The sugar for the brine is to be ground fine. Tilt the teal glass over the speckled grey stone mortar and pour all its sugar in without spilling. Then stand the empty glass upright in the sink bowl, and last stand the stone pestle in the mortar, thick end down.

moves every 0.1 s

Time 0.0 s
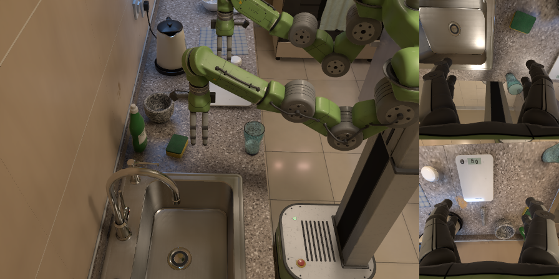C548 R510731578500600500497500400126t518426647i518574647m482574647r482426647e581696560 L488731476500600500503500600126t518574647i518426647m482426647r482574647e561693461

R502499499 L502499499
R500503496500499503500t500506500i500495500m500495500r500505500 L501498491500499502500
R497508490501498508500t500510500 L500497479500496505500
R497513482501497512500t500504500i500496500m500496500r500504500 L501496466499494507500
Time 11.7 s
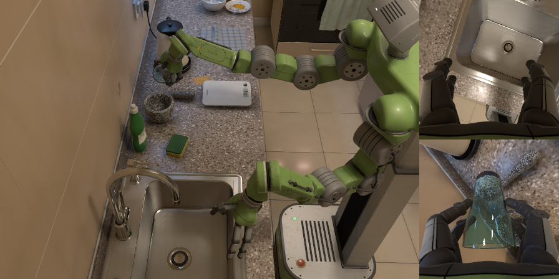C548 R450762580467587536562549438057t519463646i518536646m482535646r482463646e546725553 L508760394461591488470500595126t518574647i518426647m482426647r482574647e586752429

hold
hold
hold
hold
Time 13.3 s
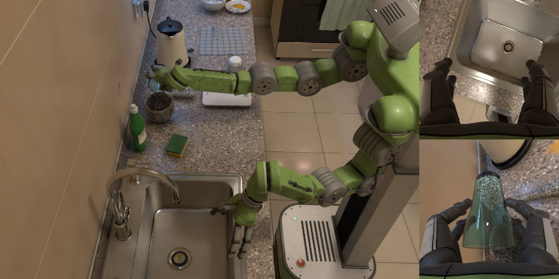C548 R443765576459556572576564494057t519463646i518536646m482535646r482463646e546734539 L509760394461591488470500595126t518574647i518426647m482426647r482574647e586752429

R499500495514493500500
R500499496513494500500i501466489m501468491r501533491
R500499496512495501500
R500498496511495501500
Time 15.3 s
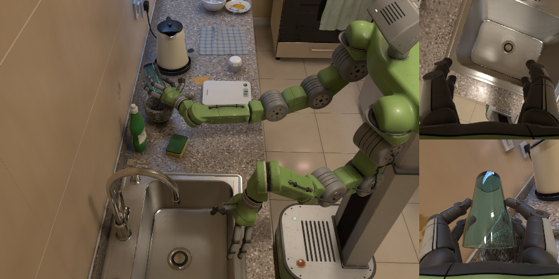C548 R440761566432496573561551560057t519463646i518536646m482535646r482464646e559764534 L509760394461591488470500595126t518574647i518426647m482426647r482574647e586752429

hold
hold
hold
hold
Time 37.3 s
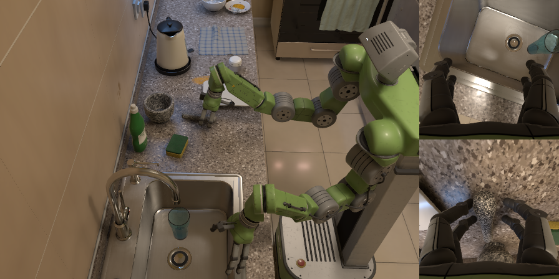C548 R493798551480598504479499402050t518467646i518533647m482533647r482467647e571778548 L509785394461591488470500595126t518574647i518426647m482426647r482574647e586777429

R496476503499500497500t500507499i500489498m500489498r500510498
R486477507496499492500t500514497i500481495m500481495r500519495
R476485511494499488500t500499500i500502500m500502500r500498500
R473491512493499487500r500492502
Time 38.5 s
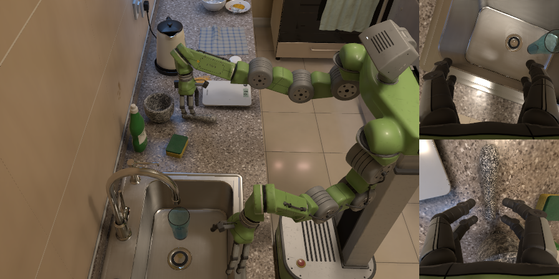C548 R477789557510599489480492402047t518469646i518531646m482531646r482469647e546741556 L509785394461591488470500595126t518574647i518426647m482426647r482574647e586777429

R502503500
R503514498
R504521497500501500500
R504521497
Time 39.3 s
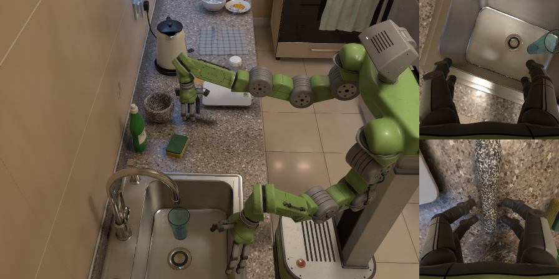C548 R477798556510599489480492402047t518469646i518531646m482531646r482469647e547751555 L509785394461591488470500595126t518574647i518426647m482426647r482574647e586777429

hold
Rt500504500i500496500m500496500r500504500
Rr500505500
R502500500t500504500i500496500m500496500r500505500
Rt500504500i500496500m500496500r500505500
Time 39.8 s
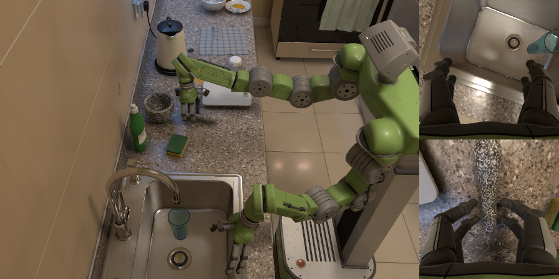C548 R477798556510599489480492402039t518473646i518528646m482528646r482473646e547751555 L509785394461591488470500595126t518574647i518426647m482426647r482574647e586777429

Rt500504500i500496500m500496500r500505500
Rt500504500i500496500m500496500r500505500
Rt500504500i500496500m500496500r500505500
Rt500504500i500496500m500496500r500505500
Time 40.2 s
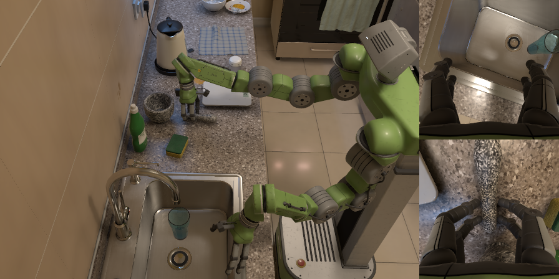C548 R477798556510599489480492402031t518477646i518524646m482524646r482478646e547751555 L509785394461591488470500595126t518574647i518426647m482426647r482574647e586777429

Rt500504500i500496500m500496500r500505500
Rt500504501i500496501m500496501r500499500
Rt500504500i500501500m500501500
Rt500509496i500486495m500486495r500516494
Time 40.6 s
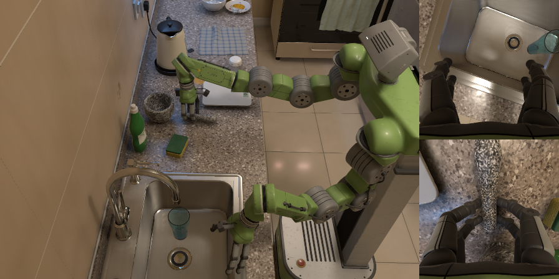C548 R477798556510599489480492402024t518481647i518521647m482521647r482479647e547751555 L509785394461591488470500595126t518574647i518426647m482426647r482574647e586777429

Rt500521489i500468484m500468484r500534483
Rt500531481i500455471m500455471r500545470
Rr500544471
Rt500529483r500543472
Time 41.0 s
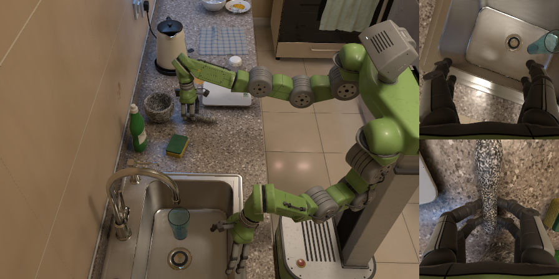C548 R477799556510599489480492402020t519484645i518519646m482519645r482484645e547751555 L508785394461591488470500595126t518574647i518426647m482426647r482574647e586777429

R503499501i500456472m500456472
R503500501t500529484
R502500500
hold
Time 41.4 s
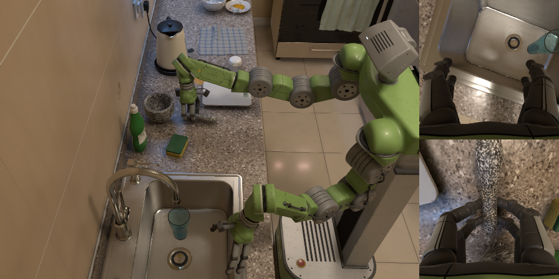C548 R477799556510599489480492402019t519484645i518519645m482519645r482484645e547751555 L509785394461591488470500595126t518574647i518426647m482426647r482574647e586777429

hold
hold
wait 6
R502487501
R502472501
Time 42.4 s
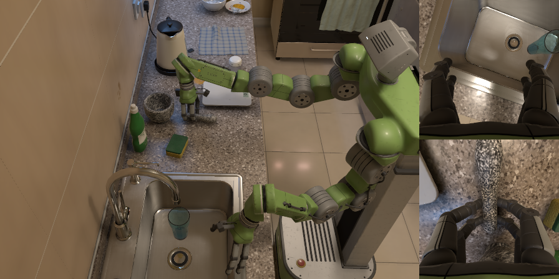C548 R477797556511599489480492402020t519484645i518519646m482519645r482484645e547750555 L508785394461591488470500595126t518574647i518426647m482426647r482574647e586777429

R503458501501501502500
R505450502502502504500
R502449503504503508500
R497455505507504512500
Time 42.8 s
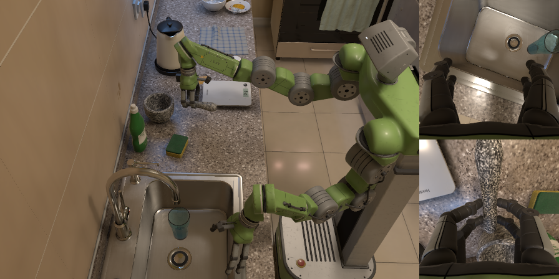C548 R477780557505599491478493403020t519484645i518519646m482519645r482484645e549738555 L508785394461591488470500595126t518574647i518426647m482426647r482574647e586777429

R489463505508504514500
R481468504508504515500
R476473503507503516500
R474475502507502516500
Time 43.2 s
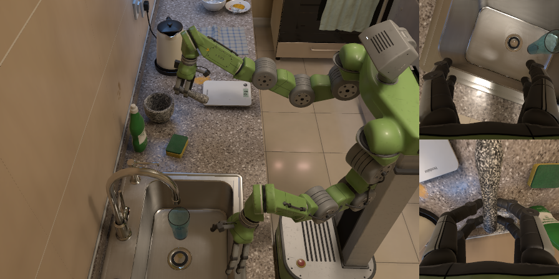C548 R468764559480598504473499404020t519484645i518519646m482519645r482484645e549739552 L508785394461591488470500595126t518574647i518426647m482426647r482574647e586777429

R474477502508502517500
R474479502508503517500
R475481501507502517500
R476482500507502517500
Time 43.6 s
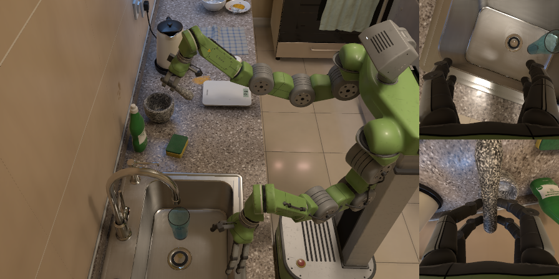C548 R456755560458589516469503405020t519484645i518519646m482519645r482484645e546743549 L509785394461591488470500595126t518574647i518426647m482426647r482574647e586777429

R476487500507502517500
R476490500507502517500
R477493500507502517500
R479496501507502517500
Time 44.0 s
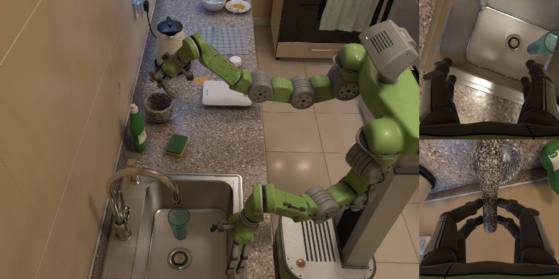C548 R444750560438574526465504406020t519484645i518519646m482519645r482484645e545750545 L508785394461591488470500595126t518574647i518426647m482426647r482574647e586777429

R480502501508502517500
R481505501507501517500i500455471r500542473
R484506500506501515500
R489506500505501512500
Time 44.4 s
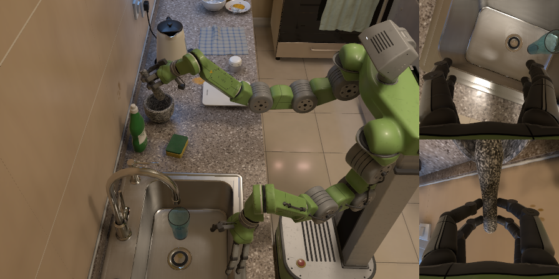C548 R435752560424554535462505408019t519484645i518519646m482519645r482484645e546762542 L508785394461591488470500595126t518574647i518426647m482426647r482574647e586777429

R495504500503500507500
hold
hold
hold
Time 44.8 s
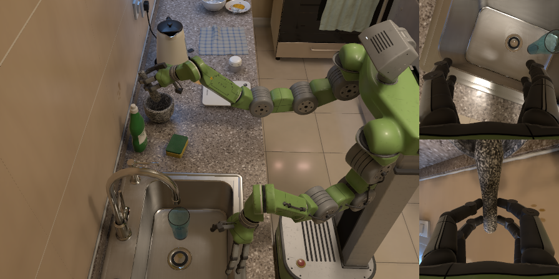C548 R433753560420549536461505408019t519484645i518519646m482519645r482484645e547766542 L509785394461591488470500595126t518574647i518426647m482426647r482574647e586777429

hold
hold
R501509500
R502520501
R502529501
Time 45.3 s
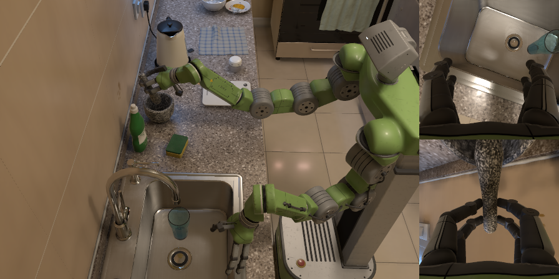C548 R433758560421549536461505408019t519484645i518519646m482519645r482484645e548769542 L509785394461591488470500595126t518574647i518426647m482426647r482574647e586777429

R502528501
R502525500
R502519500
R502513500
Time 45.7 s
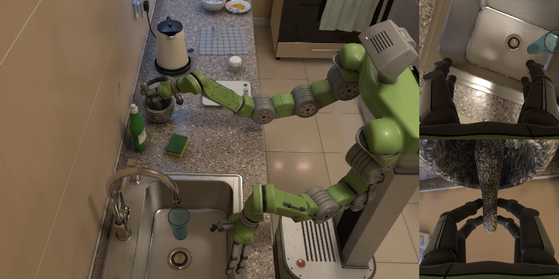C548 R433769560420549536461505408019t519484645i518519646m482519645r482484645e550776542 L508785394461591488470500595126t518574647i518426647m482426647r482574647e586777429

R502508500
R502505501
R502503501
hold
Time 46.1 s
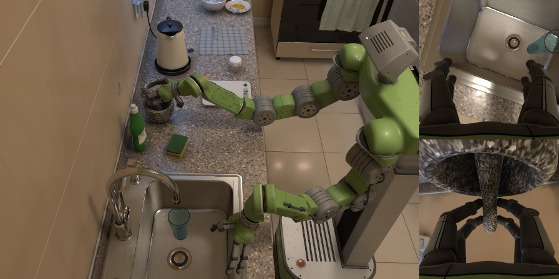C548 R433772560420549536461505408019t519484645i518519645m482519645r482484645e551778542 L509785394461591488470500595126t518574647i518426647m482426647r482574647e586777429

R501501500
hold
hold
hold
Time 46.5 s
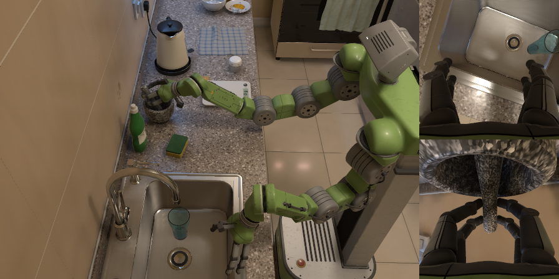C548 R433772560421549536461505408019t519484645i518519645m482519645r482484645e551778542 L509785394461591488470500595126t518574647i518426647m482426647r482574647e586777429

hold
R501499501
hold
hold
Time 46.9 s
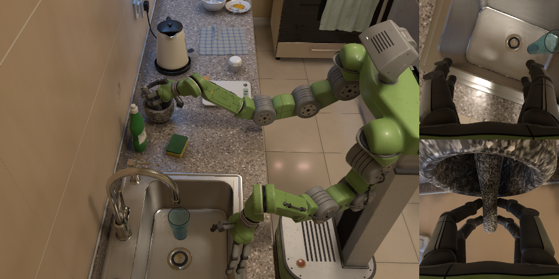C548 R433772560421549536461505408019t519484645i518519645m482519645r482484645e551778542 L509785394461591488470500595126t518574647i518426647m482426647r482574647e586777429

hold
Rt500519491i500468483m500468484r500530485
Rt500505499i500491498m500492498r500508498
Rt500499500i500501500m500501500r500499500
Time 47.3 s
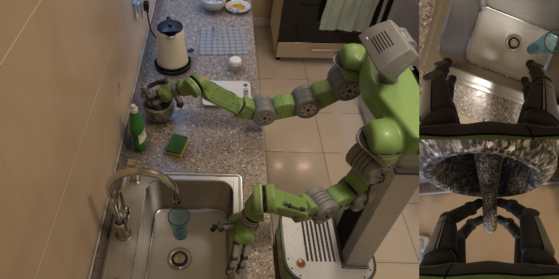C548 R433772560421549536461505408021t519483645i518520646m482520646r482483646e551778542 L509785394461591488470500595126t518574647i518426647m482426647r482574647e586777429

Rt500499500m500501500
Rt500499499i500501499m500501499r500499499
Rt500499500i500502500m500501500r500499500
Rt500493500i500507500m500506500r500492500
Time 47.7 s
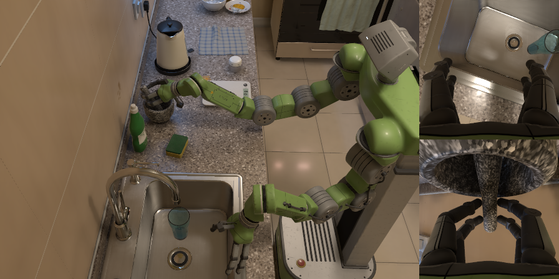C548 R433772560421549536461505408026t519481645i518522646m482523646r482480646e551778542 L509785394461591488470500595126t518574647i518426647m482426647r482574647e586777429

Rt500490501i500509501m500510501r500489501
Ri500506501m500507501r500491501
Rm500503500r500496500
hold
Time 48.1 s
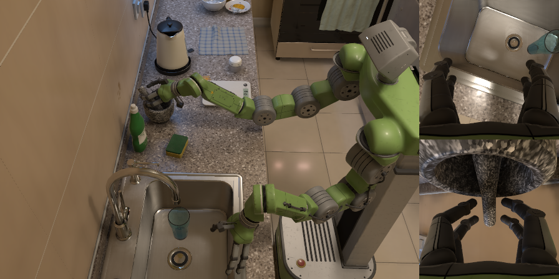C548 R433772560421549536461505408044t519470646i518530647m482530646r482470646e551778542 L509785394461591488470500595126t518574647i518426647m482426647r482574647e586777429

hold
Rt500499500r500499500
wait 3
R503498500
R509494497
R515488494
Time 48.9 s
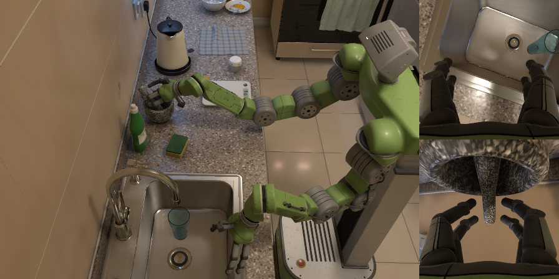C548 R435770559420549536462505408044t519470646i518530647m482530646r482470646e551778542 L508785394461591488470500595126t518574647i518426647m482426647r482574647e586777429

R522480491
R526473489501501500500
R527467488
R526464489
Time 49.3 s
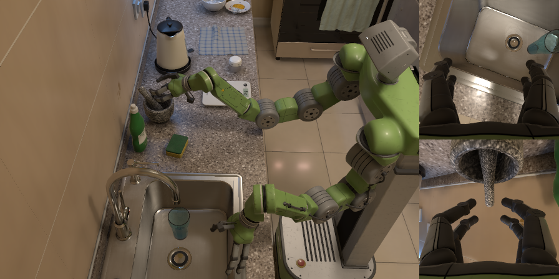C548 R446758554420548537461506408044t519470646i518530647m482530646r482470646e553779539 L509785394461591488470500595126t518574647i518426647m482426647r482574647e586777429

R524465490
R521469492
R516476494
R510484497
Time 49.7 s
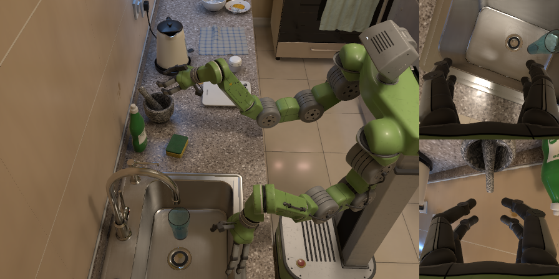C548 R453747551421548537461506408044t519470646i518530647m482530646r482470646e553775536 L509785394461591488470500595126t518574647i518426647m482426647r482574647e586777429

R505492499
hold
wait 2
R502499501
hold
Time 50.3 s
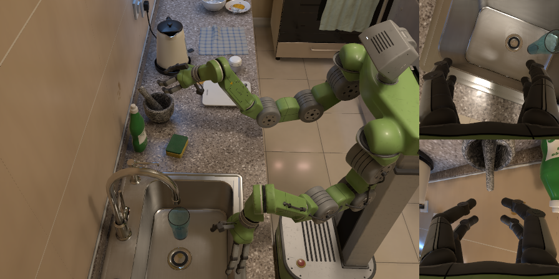C548 R454746550421549537461506408044t519470646i518530647m482530646r482470646e553774535 L509785394461591488470500595126t518574647i518426647m482426647r482574647e586777429

hold
hold
hold
hold
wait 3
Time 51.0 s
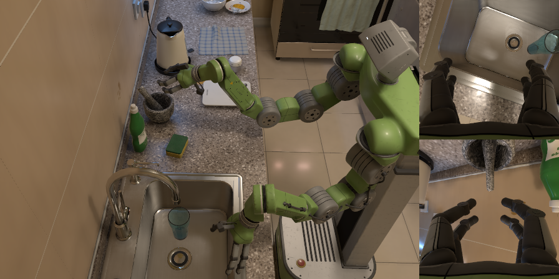C548 R454746550421549537461506408044t519470646i518530647m482530646r482470646e553774535 L509785394461591488470500595126t518574647i518426647m482426647r482574647e586777429

hold
hold
hold
hold
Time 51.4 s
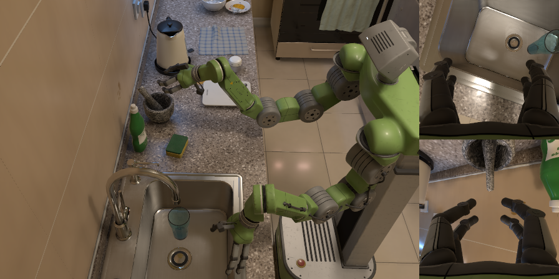C548 R454746550421548537461506408044t519470646i518530647m482530646r482470646e553774535 L509785394461591488470500595126t518574647i518426647m482426647r482574647e586777429

hold
hold
hold
hold
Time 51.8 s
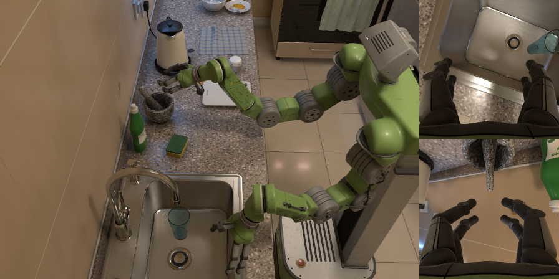C548 R454746550421548537461506408044t519470646i518530647m482530646r482470646e553774535 L509785394461591488470500595126t518574647i518426647m482426647r482574647e586777429

done
